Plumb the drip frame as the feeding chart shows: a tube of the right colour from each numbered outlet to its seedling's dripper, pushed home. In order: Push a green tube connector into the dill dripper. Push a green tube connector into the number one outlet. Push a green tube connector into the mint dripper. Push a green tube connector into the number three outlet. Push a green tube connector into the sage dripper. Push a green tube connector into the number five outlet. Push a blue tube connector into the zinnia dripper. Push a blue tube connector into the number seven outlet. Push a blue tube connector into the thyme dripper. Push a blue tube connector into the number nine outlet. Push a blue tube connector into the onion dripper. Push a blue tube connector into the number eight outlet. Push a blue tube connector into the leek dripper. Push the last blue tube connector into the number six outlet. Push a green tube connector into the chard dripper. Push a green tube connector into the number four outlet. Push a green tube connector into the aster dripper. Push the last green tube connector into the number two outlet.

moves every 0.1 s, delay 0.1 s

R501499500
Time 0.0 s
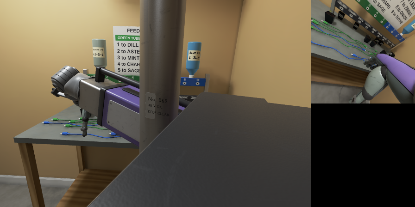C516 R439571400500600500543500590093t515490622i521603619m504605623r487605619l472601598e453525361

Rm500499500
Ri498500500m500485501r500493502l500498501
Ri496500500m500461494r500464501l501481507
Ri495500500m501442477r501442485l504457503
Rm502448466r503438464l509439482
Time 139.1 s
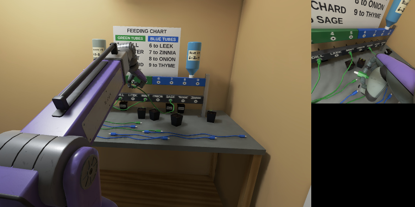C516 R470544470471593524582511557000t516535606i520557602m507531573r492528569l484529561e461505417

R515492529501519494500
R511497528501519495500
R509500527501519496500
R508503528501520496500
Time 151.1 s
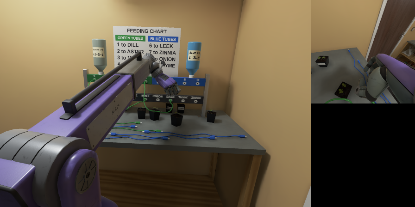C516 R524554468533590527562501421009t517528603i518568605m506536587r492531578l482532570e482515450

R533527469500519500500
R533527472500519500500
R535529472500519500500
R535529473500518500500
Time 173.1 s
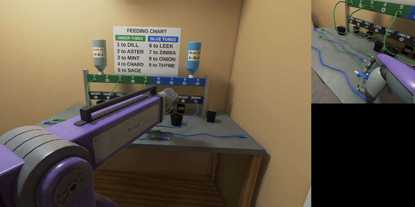C516 R483582441459590489481503598000t518535606i519556603m507532574r492528570l484529562e499538398

R515448509503510500500
R516448509503511500500
R516449510502512500500
R517450511502513499500
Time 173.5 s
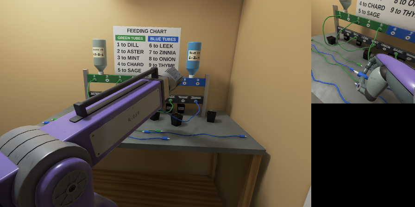C516 R488563445458591498493499600000t518535606i519556603m507532574r492528570l484529562e501525398

R518449512503515499500
R518451513503516499500
R518453514503517499500
R517458515503518499500
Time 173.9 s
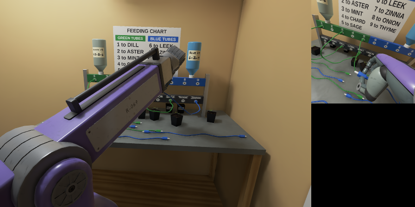C516 R495542451460591509514496599000t518535606i519556603m507532574r492528570l484529562e502508399

R516463516503519499500
R514471516503519498500
R513480516502518498500
R512487516502519498500
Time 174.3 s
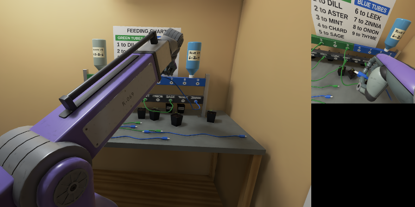C516 R503526459467591524543492590000t518535606i519556603m507532574r492528570l484529562e499494402

R511493517502519498500
R509499517502519498500
R509503518501519498500
R509507519501519498500
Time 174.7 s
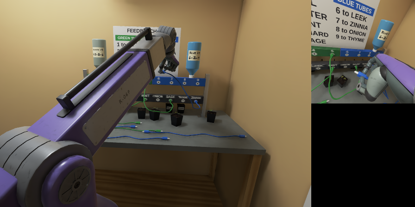C516 R507523466476591532563490577000t518535606i519556603m507532574r492528570l484529562e494493407

R510509520500519497500
R511512521500519497500
R511512521500519497500
R511514522499519497500
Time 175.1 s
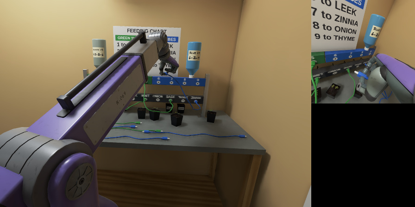C516 R511527476488592538581487557000t518535606i519556603m507532574r492528570l484529562e488496417

R511515523499519497500
R512516525499519498500
R513517527498519498500
R514519531497519498500
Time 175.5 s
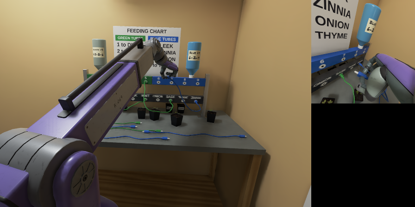C516 R516533486502592538593485532000t518535606i519556603m507532574r492528570l484529562e484501432

R514520534498518498500
R512519534498514498500
R510516530499510498500
R506510521500506499500
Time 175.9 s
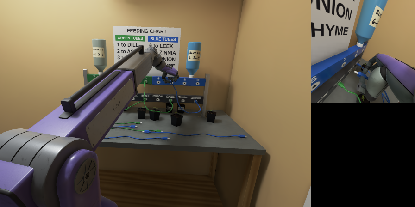C516 R522542500513593533598483509000t518535606i519556603m507532574r492528570l484529562e483507454

R504505513
R502502506
hold
hold
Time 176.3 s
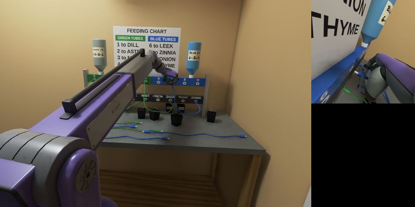C516 R523545508515593532598482504000t518535606i519556603m507532574r492528570l484529562e483510463

hold
R501499499500501500500
R502499501500503500500
R502499503501505500500
R502499504501505500500
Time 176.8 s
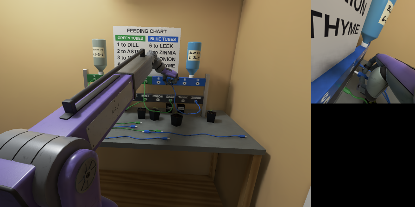C516 R524545508516593532598482502000t518535606i519556603m507532574r492528570l484529562e483510464

R501498503
R501498503
R501498503
R501499503
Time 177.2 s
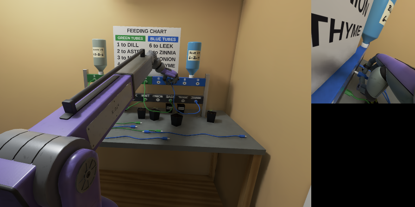C516 R524545510518593532598482497000t518535606i519556603m507532574r492528570l484529562e483510467

R500499503
R500499499
hold
hold
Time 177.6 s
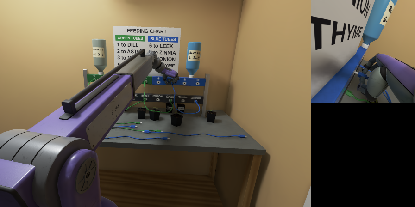C516 R524545511518593532598482497000t517535606i519556603m507532574r492528570l484529562e483510468

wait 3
R500499499
R500499497
R500499496
R499498496
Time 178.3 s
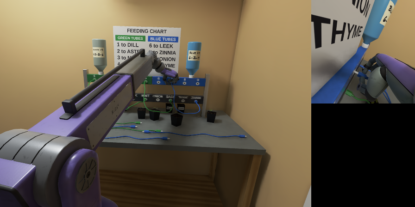C516 R524545510518593532598482497000t517535606i519556603m507532574r492528570l484529562e483510468

R498498497500499501500
R499498499
R501498501
R501498503
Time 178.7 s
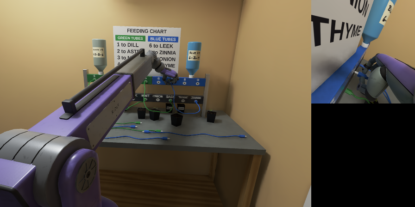C516 R523545510517593532599483498000t517535606i519556603m507532574r492528570l484529562e483510467

R500499503
R500499502
R500499503501500500500
hold
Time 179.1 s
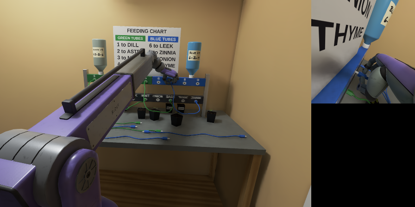C516 R524545511517593532599483498000t517535606i519556603m507532574r492528570l484529562e483510468

hold
R500499498
hold
hold
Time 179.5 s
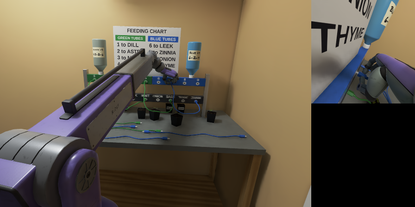C516 R524545512517593533599483498000t518535606i519556603m507532574r492528570l484529562e483510468

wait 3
R500499499
R499500501
R499500503
R499500504
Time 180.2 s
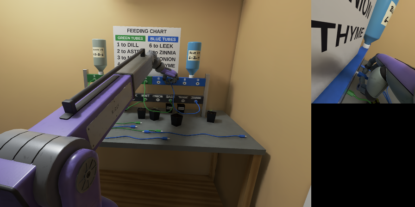C516 R524545512517593533599483498000t518535606i519556603m507532574r492528570l484529562e483510469

R499501506
R499501507
R498501508
R498501510
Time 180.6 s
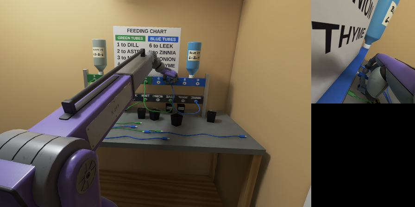C516 R524545513517593533599483497000t517536606i519556603m507532574r492528570l484529562e483510470

R498502510
hold
hold
R499500501t502512492i502489493r500500498l500500501
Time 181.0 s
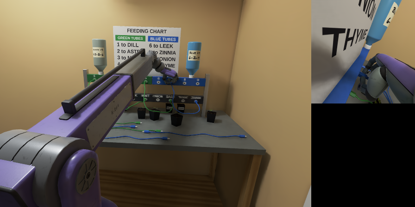C516 R524545514517593533599483497000t516536605i519557603m507532574r492528570l484529562e483510471

R500499498500500500500t500501499i500499499r500500499l500500501
R500499497t500499500i499500500r499500500l501500500
R499498498i499500500r499500500l501500500
R499497498t500498500i499500500r500500499
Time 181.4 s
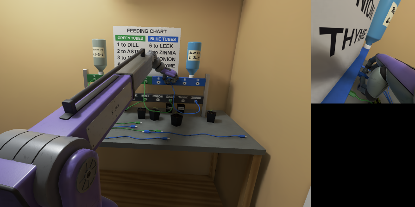C516 R524545514517593533599483497000t517536606i519559604m507532574r492528570l483529562e483510470

R499495497r500500499
R499491496t500495500i500504500
R498489495t500493499i499509501m500502506r500501503l499501504
R499492496m500502507r499502505
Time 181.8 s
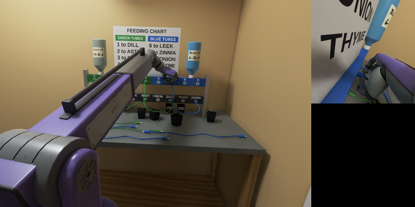C516 R523543513517593533599483497000t517533605i519560604m507532574r492528570l484529561e482508470

R500496497t501497499i499505501m500501505l499503507
Rt501500499m500501503r499502505
Rm500501503r500501503l500502504
R501498497r500501502
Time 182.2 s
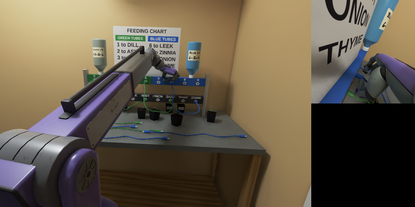C516 R523541512517593533599483497008t517527604i518568605m507533580r491530576l482531567e482507469

R500493491500502500500m500501503l500501502
R502487482500505500500m500501503
R509484474501509500500m500501503
R519487468501512501500m499501503l500500501
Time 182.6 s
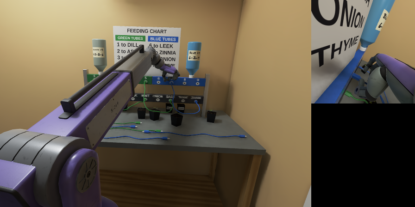C516 R523539509518593532598483494008t518528604i518568605m507535584r491531578l482532570e482504467

R530494467502515503500m499501502
R538501467503517503500
R541509468503518502500m500501501
R541515467503518502500
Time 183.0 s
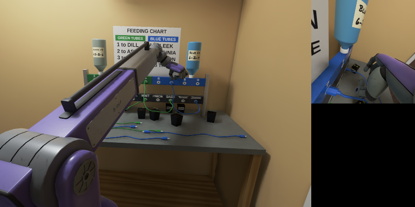C516 R535536496521593531596487473009t518528604i518568605m506535586r491531578l482532570e490502461

R539519469502518502500
R537522470502518501500
R536523473502518501500
R536523474502518501500
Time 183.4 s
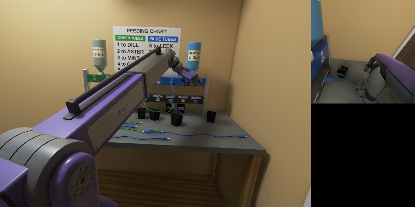C516 R552544483527592528585491449009t518528604i518568605m506536587r491531578l482532570e505508458

R538523475502518501500
R539521475502516502500
R534518478502512502500
R526512482501507501500
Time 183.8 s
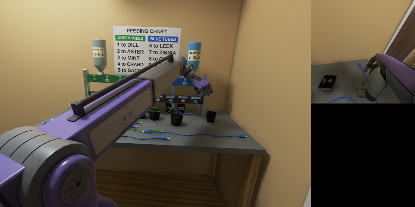C516 R569555473531592524570495428009t518528604i518568605m506536587r491531578l482532570e521516457

R514506489
R504501496500501500500
hold
R500499499
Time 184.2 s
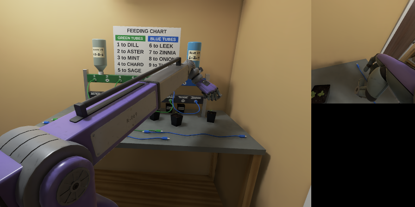C516 R576558469532592523565497424009t518528604i518568605m506536587r491531578l482532570e528519455

B500499500
B504491500
B509478500
B513468500
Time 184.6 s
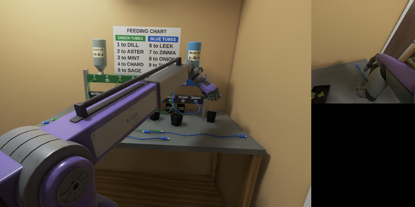C516 R577558469532592523565496424009t518528604i518568605m506536587r491531578l482532570e529519455

B513467500
B510475500
hold
hold
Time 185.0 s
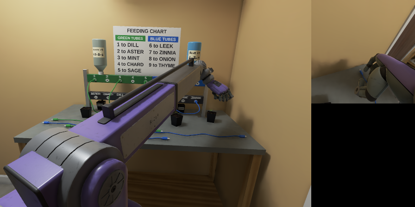C516 R592559468532592523565497424009t518528604i518568605m506536587r491531578l482532570e543519454

hold
hold
hold
hold
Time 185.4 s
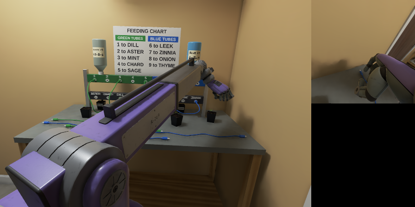C516 R592558468532592523565496424009t518528604i518568605m506536587r491531578l482532570e543519454

hold
R501502494501503500500
R503507490501506500500
R506511485502509500500
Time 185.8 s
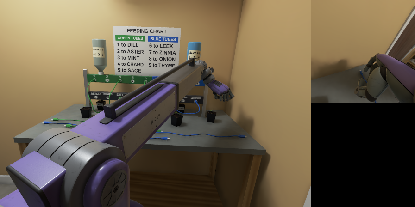C516 R592559467532592523563497423009t518528604i518568605m506536587r491531578l482532570e543519454

R508515481502512501500
R509519476503514501500
R509523473503515500500
R509525471503516500500
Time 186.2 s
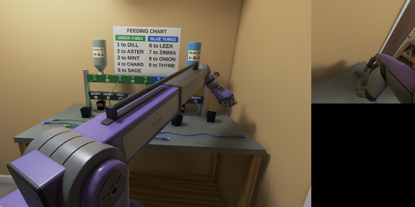C516 R595566460535591520550500413009t518528604i518568605m506536587r491531578l482532570e548525451

R509525473502516500500
R510525477502516499500
R510524481502516499500
R509522486502514500500
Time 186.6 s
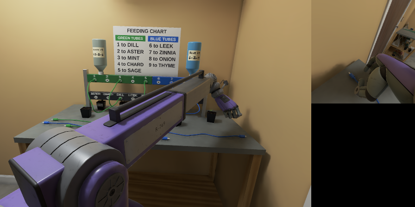C516 R600577449540590515528503404009t518528604i518568605m506536587r491531578l482532570e555534446

R509519489502511500500
R509516493502508500500
R507513495502506500500
R504507497
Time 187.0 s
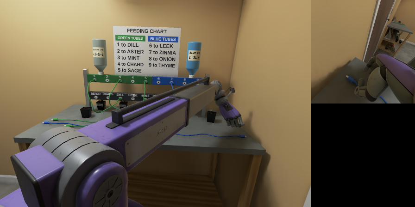C516 R604586444543590511511506401009t518528604i518568605m506536587r491531578l482532570e562542446

hold
hold
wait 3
R499498499
hold
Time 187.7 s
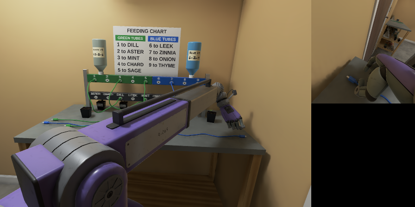C516 R605588444543590510509507401009t518528604i518568605m506536587r491531578l482532570e563543446

hold
hold
R504506500
R509515501500499499500
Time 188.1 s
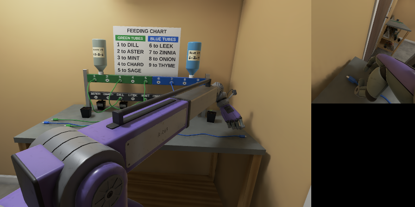C516 R605588444543590510509507401009t518528604i518568605m506536587r491531578l482532570e563543446

R514524502
R516528502500499500500
R512523501
R506515500
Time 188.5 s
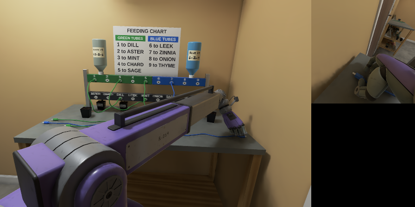C516 R611599445543590511510507401009t518528604i518568605m506536587r491531578l482532570e567551447

R502508500
R501505500
hold
hold
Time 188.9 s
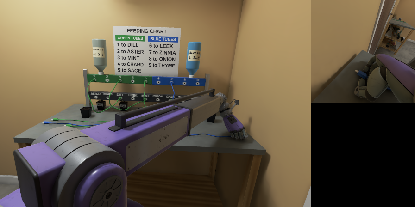C516 R613602446543590511510507401009t518528604i518567605m506536587r491531578l482532570e569556448

Rt500502500i500499500
R500501500t500505500i501496500
hold
Ri500496500
Rt500502500i500496500
Ri500496500
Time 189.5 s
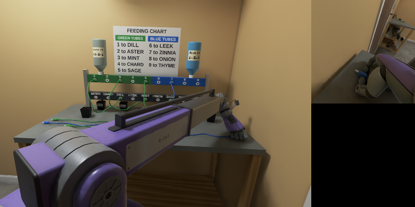C516 R613602446543590511511507401002t518532604i519563604m506536587r491531578l482532570e569556448

Rt500502500i500496500
Rt500502499i500497499m500500499
Rt501510494i502490494m500499496r500499496l501499497
Rt502517489i504484488m500498496l502499496
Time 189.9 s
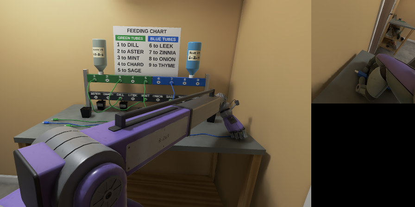C516 R613602446543590511511507401000t518533604i519561604m506536587r491531578l482532570e569556448

Rm500498496r500499496
R500499499t501514493i503487492m500498496r500499496l502500496
Rt500509496i501492497m500498496r500499496l501500496
Rt500510495m500499496r500499496
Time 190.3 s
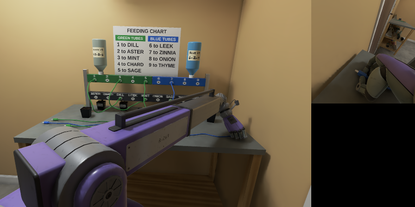C516 R613602446543590511511507401000t518535603i519558602m506534582r492530574l483531566e569556448

Rt501512493i502490496m500499496r500499496l501499496
Rt501514491i502487493m500499496r500499496l501500496
Rt501516489i503486491m500499496r500499496l501500496
Rt501518487i502484488m501499496r500499496
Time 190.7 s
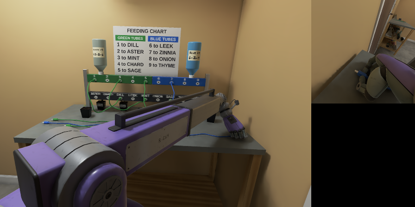C516 R612602446543590511511507401000t518536604i521558603m506533577r492529570l484531561e569556448

Rt502520485i502482487m501499496r500500496l500500498
Rm500500497r500500496l501499505
Rl501499505
hold
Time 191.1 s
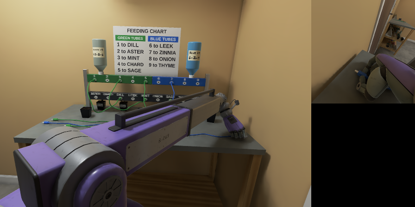C516 R613602446543590511511507401000t518536604i519558603m507532572r492528566l484531558e569556448

Rl501500505
Rl501500504
hold
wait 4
R500492499499500500500
